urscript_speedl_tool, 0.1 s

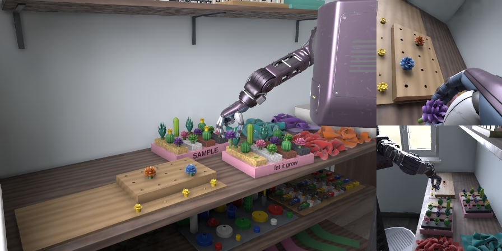R 133 294 981, -1 100 0, -99 -1 16, 31, tips 12 16 104, 20 59 106, 5 61 105, -9 35 47, -18 35 42. Base. Camera 1227, -1 26 97, 100 2 0

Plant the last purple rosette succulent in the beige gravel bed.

speedl(in_tool([-0.116, -0.196, 0.028, 0.00, 0.00, 0.00]), a=5)
rq_move(202)
set_thumb([0.000, 0.000, 0.000])
set_index([0.000, 0.000, 0.000])
set_middle([0.000, 0.000, 0.000])
set_ring([0.000, 0.000, 0.000])
set_little([0.000, 0.000, 0.000])
set_base([0.000, 0.000, 0.00])
